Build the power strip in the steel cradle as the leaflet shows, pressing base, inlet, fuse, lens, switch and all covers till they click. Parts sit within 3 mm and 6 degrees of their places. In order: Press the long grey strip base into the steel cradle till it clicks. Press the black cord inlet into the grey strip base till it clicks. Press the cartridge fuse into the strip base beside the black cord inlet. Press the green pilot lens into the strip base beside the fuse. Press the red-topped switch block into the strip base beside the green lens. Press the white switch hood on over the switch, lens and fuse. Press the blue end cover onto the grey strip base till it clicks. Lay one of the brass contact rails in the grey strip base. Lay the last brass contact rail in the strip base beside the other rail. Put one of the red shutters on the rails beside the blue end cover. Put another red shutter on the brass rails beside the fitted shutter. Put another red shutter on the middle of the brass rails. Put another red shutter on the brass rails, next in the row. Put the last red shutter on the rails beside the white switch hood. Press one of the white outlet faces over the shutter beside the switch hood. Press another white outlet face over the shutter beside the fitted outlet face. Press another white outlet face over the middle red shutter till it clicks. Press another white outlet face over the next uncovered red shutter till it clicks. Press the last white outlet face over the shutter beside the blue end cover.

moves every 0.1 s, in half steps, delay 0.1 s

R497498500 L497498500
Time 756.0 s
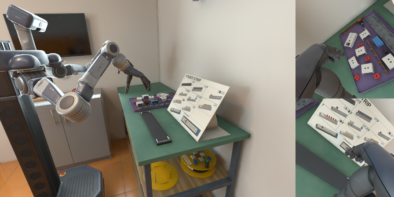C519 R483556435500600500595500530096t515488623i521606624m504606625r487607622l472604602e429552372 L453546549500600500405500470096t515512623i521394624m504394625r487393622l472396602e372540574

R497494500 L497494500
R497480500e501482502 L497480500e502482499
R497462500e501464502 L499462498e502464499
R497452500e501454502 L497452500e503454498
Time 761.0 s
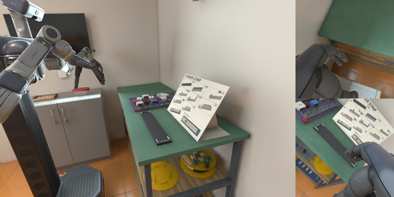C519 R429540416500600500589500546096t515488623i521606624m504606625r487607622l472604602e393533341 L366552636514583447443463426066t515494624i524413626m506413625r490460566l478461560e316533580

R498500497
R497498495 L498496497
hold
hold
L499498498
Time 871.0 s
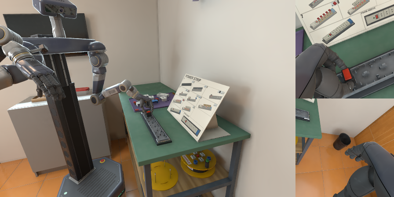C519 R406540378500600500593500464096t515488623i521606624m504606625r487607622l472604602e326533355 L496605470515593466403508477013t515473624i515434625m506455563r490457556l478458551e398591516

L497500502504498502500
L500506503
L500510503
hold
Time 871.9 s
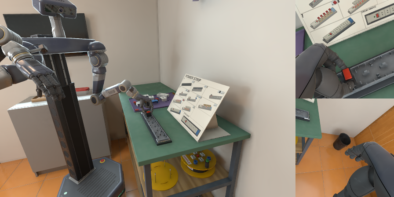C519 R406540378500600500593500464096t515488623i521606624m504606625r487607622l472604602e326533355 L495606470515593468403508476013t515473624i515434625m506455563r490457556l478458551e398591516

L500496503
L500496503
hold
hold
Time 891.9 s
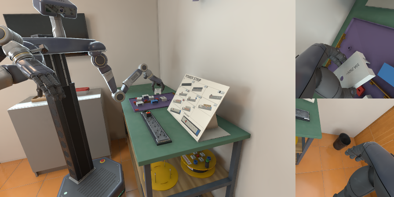C519 R406539378500600500593500464096t515488623i521606624m504606625r487607622l472604602e326533355 L517592549504598521402501517049t515486624i524421625m506421625r490457556l478458551e437589520

L487496468498538501500
L487496468500538500500
L486496466500538500500
L486496466500538500500
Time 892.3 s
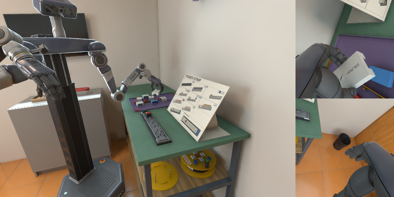C519 R406539378500600500593500464096t515488623i521606624m504606625r487607622l472604602e326533355 L515591542509598519409500542049t515486624i524421625m506421625r490457556l478458551e436589520

L486496466500538500500
L484496467498538501500e500498510
L485498469498538501500e501498512
L487498468500538500500
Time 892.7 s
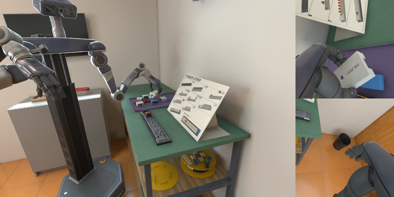C519 R406539378500600500593500464096t515488623i521606624m504606625r487607622l472604602e326533355 L512591534514598515427500569049t515486624i524421625m506421625r490457556l478458551e436589521

L486498466500538500500
L486498466498538501500
L487498468498538501500
L487498468500538500500
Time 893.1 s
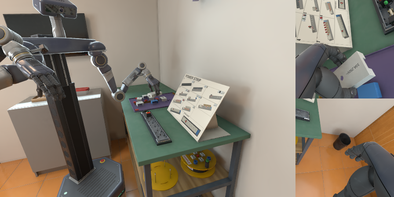C519 R406539378500600500593500464096t515488623i521606624m504606625r487607622l472604602e326533355 L510590527518598511447500585049t515486624i524421625m506421625r490457556l478458551e437588522

L486498466499538498500
L486498466498538501500
L487498468498538501500
L488498467500538500500e509494513
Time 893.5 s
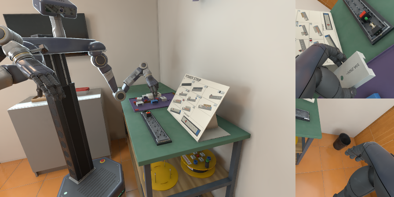C519 R406539378500600500593500464096t515488623i521606624m504606625r487607622l472604602e326533355 L507590518520598504477500597049t515486624i524421625m506421625r490457556l478458551e440587523

L488498467500538500500e503494528
L487498468500538500500e502492538
L485500469498538501500e503490539
L487500468498538501500e505486538
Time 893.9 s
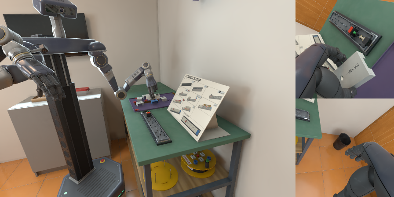C519 R406540378500600500593500464096t515488623i521606624m504606625r487607622l472604602e326533355 L504590510521598499506500600049t515486624i524421625m506421625r490457556l478458551e440585530

L487500468499538498500e509484533
L487500468499538498500e513484528
L488500467500538500500e517482527
L488500467498538501500e520480525
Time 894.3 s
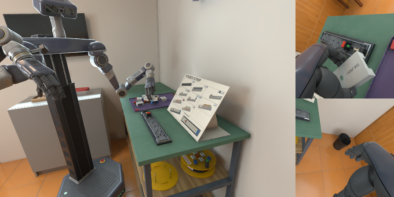C519 R406539378500600500593500464096t515488623i521606624m504606625r487607622l472604602e326533355 L502590503520598493535500594049t515486624i524421625m506421625r490457556l478458551e443582537

L487500468498538501500e522480521
L487500468500538500500e524480517
L488500467499538498500e528478515
L488502467499538498500e529478514
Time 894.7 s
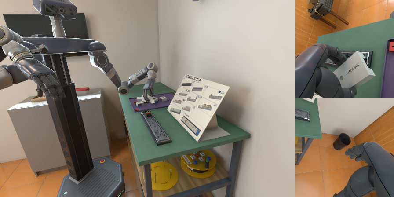C519 R406539378500600500593500464096t515488623i521606624m504606625r487607622l472604602e326533355 L499591496517598488557500582049t515486624i524421625m506421625r490457556l478458551e447579540

L487502465500538500500e532472517
L487502465500538500500e534464520
L487504468498538501500e537460521
L487506468498538501500e539458517
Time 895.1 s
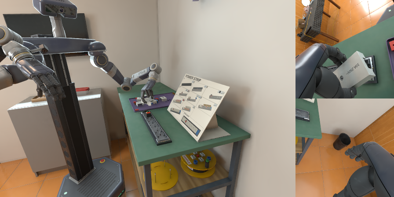C519 R406539378500600500593500464096t515488623i521606624m504606625r487607622l472604602e326533355 L497591488513598484578500562049t515486624i524421625m506421625r490457556l478458551e453572544

L488508467499538498500e543456511
L488512467499538498500e543454506
L488522469500536500500e539462497
L489532474500532500500e532472490
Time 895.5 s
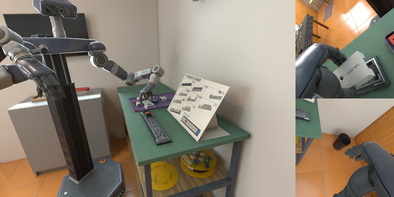C519 R406539378500600500593500464096t515488623i521606624m504606625r487607622l472604602e326533355 L494595480507598480594500534049t515486624i524421625m506421625r490457556l478458551e464561546

L494542485498520501500e518484494
L498542497e503496500
L498526501
hold
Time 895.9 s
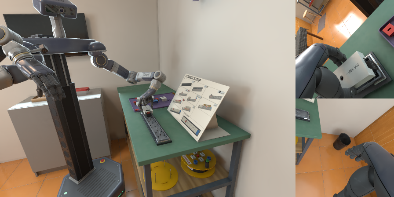C519 R406539378500600500593500464096t515488623i521606624m504606625r487607622l472604602e326533355 L493603477505598479597501525049t515486624i524421625m506421625r490457556l478458551e466559545

L500500503
hold
hold
L500502503500498497500
L500504503
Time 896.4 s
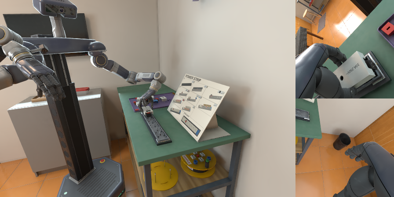C519 R406540378500600500593500464096t515488623i521606624m504606625r487607622l472604602e326533355 L493603478505598479597501526049t515486624i524421625m506421625r490457556l478458551e466560545

L500504503
L498504501
L498506501
L498506501
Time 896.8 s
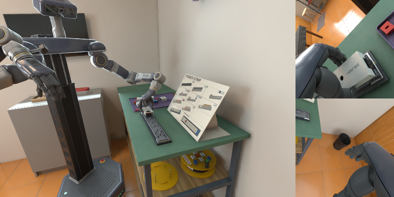C519 R406539378500600500593500464096t515488623i521606624m504606625r487607622l472604602e326533355 L493605478506598480596500526049t515486624i524421625m506421625r490457556l478458551e465560546

hold
hold
hold
L498496501
L498492501
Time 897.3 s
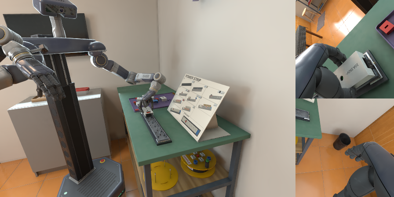C519 R406539378500600500593500464096t515488623i521606624m504606625r487607622l472604602e326533355 L493605478506598480596500526049t515486624i524421625m506421626r490457556l478458551e465560546

L498492501
hold
hold
hold
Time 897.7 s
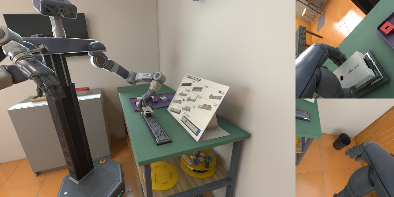C519 R406539378500600500593500464096t515488623i521606624m504606625r487607622l472604602e326533355 L493604478506598479596500526049t515486624i524421625m506421625r490457556l478458551e465560546

L497500500
L497500500498500501500
L497504500
L498506501
hold
L498502501
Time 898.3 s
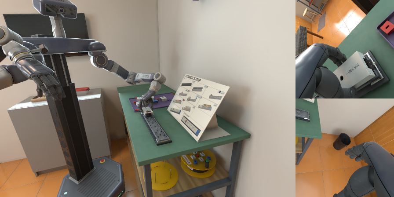C519 R406539378500600500593500464096t515488623i521606624m504606625r487607622l472604602e326533355 L493605478505598479597500526049t515486624i524421625m506421625r490457556l478458551e465561545

hold
hold
L498492501
L498488501
